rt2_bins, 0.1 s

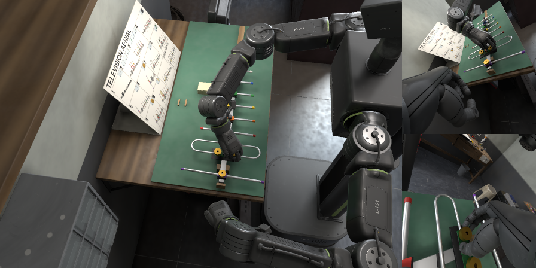R 420 163 72, 0 0 -100, -70 71 0, 25, tips 7 19 104, 20 55 105, 5 58 105, -8 33 52, -17 33 47. L 423 432 190, 0 0 -100, -51 86 0, 3, tips 15 -28 91, 15 -51 92, 5 -37 62, -9 -34 56, -18 -33 50. Base. Camera 419 700 1122, 10 -49 -87, -99 -16 -2

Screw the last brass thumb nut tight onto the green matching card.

0 128 128 128 128 128 128 183 131 126 129 128 129 128 128 126 128 128 128 130 128 128 129 128 128 128 128 128 128 245 128 128 128 128 128 128 128 128 128 128 128 128 128 128 128 128 128 128
